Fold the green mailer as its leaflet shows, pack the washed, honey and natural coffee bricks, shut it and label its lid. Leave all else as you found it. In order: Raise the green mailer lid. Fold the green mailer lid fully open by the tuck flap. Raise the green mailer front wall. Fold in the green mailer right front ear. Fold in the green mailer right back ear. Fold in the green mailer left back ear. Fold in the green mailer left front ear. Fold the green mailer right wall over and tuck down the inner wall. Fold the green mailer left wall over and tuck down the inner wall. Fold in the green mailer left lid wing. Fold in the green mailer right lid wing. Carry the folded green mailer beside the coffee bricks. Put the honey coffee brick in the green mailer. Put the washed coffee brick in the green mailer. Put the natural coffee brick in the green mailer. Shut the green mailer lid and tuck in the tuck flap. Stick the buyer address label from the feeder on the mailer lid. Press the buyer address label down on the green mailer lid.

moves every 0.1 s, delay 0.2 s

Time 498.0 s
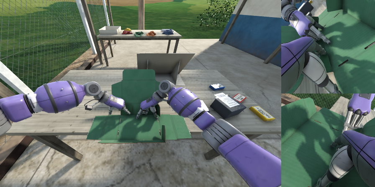C543 R510625326500597475400500500073t516487623i515607623m506544574r490540566e568580278 L469621331500600509400500499072t515512623i516394624m506456575r490459566e401551276 E500543

Ri498498500 L481483489496494495500
Rt494505501 L476483491494492493500
L476488496491491492500
Ri499497501 L477491500490489493500i500498499
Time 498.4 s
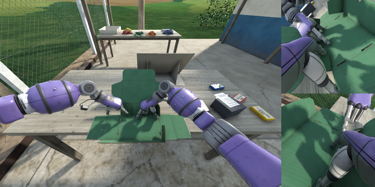C543 R510625326500597475400500500073t516487623i515607623m506544574r490540566e568580278 L465617329503600506400503495072t515512623i515395624m506456575r490459566e396549272 E500543

L478494500490489494500i500499500
Rt494506501i499495501 L478498501489489495500e494497493
Ri499494502 L479501501488489496500
Ri499492502 L480505503488489498500
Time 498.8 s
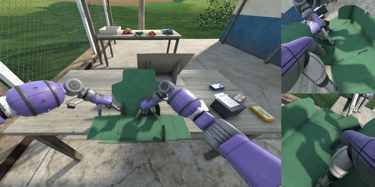C543 R510625326500597475400500500073t516487623i515607623m506544574r490540566e568580278 L455612327513599494403512479071t515512623i515396624m506456575r490459566e391549266 E500543

R501507500i499490503 L482508502489491499500
R501502500t494507501i499489503 L485506492497497503500
R501497499i499488503 L487504480506504507500
R501493496502500500500i500488503 L487502473511508510500
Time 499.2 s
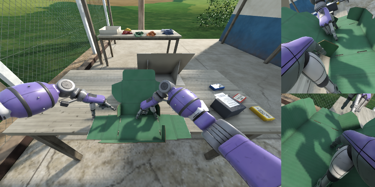C543 R510625326500597475400500500073t515486622i515606623m506544574r490540566e568580278 L447614327519596480408511463072t515512623i515394624m506456575r490459566e390549265 E500543

R501491492505500500500i500491502 L487501471512509510500
R500494487508500500500t503497500i500504499 L488501471512509510500
R500498484510500500500t505495500i500511498 L488502468512508509500
R500500483510500500500i501512497 L488504462512507508500
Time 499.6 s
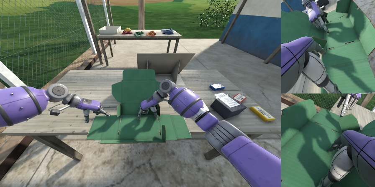C543 R510623324500597478400500500060t510493623i515593626m506544574r490540566e571581276 L441615317506599491404503472072t515512623i515394624m506456575r490459566e384545255 E500543

R500500483510500500500 L489505455511505507500
R500502484509499500500 L493506452510503505500
R500504487508499501500t501499500 L497506451509502503500
R500507493 L503507453509500502500
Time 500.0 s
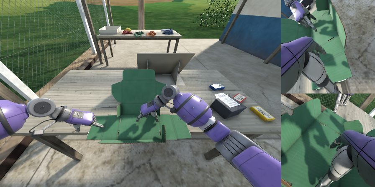C543 R510622318500600492400500500070t514489623i515604624m506544574r490540566e579584268 L435616302493599509402495481072t515512623i515394624m506456575r490459566e377540239 E500543

R500509498501500500500 L512507460507499502500
R500510500 L523507471505499502500
R500509500 L529505485504498501500
L521503494
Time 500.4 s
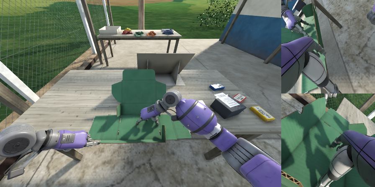C543 R510625315500600500400500499072t515487623i515605623m506544574r490540566e582587264 L436619283489597522402493481072t515512623i515394624m506456575r490459566e374534223 E500543

R501508500
Rt500502501
hold
Rt500503501
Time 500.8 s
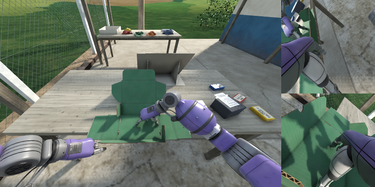C543 R510625315500600500400500499073t515486622i516605623m506544574r490540566e582587264 L444620279488596526403493479072t515512623i515394624m506456575r490459566e374536225 E500543

hold
hold
Rt499504501i499498500 L500500502
Ri499496501
Ri499495501
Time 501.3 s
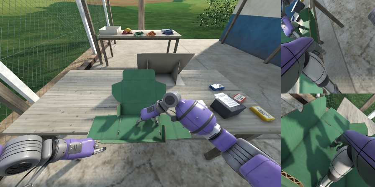C543 R510625315500600500400500499073t515486623i516606623m506544574r490540566e582587264 L444620279488596526402493479072t515512623i515394624m506456575r490459566e374536225 E500543

Ri500493502
Rt500505502i500491503
Rt500506502i500490503 L500501502
Ri500488503 L499501511
Rt500507502i500488503 L499500522500501499500
Ri500487503 L500497525500502494500
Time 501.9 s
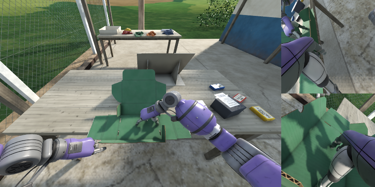C543 R510625315499600500400499499073t515486622i515605624m506544574r490540566e582587264 L444620279488596526402493479072t515512623i515394624m506456575r490459566e374536226 E500543

L501494523501504488500
Rt500508503 L503493523500505486500
Rt500509503i501488503 L507491523498506487500
L513490522493507490500e505506526
